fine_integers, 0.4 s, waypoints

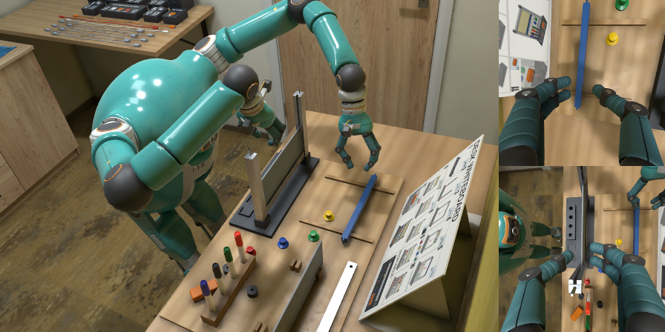R 413 -67 296, -11 41 -90, 99 7 -9, 24, tips 0 -21 146, 12 20 146, -12 20 147. L 596 92 128, 20 -28 -94, -98 -5 -20, 32, tips 0 25 145, 12 -24 146, -12 -24 147. Base. Camera 901 -824 980, -45 61 -65, 86 48 -14
41285,-6671,29599,-18935,-19910,-3260,2384,0,-2127,14560,1151,1977,14642,-1152,1957,14653,59637,9223,12835,21662,-21228,5348,3154,0,2456,14544,1151,-2391,14642,-1152,-2425,14680,0,0,0

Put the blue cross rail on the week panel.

41017,-19982,33096,-16991,-18375,-4257,2431,0,-2160,14550,1151,1990,14637,-1152,1970,14648,61491,6846,6770,22173,-21617,5634,3224,0,2479,14549,1152,-2382,14648,-1152,-2375,14636,-10,-12,0
